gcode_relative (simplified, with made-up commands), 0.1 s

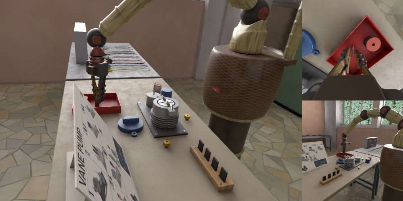R 744 -250 64, 1 0 -100, 47 -88 0, 18. Base. Camera 1084 655 515, -53 -73 -43, -83 56 7

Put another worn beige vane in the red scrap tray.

G91 G1 X0.3 Y0.1 Z3.2
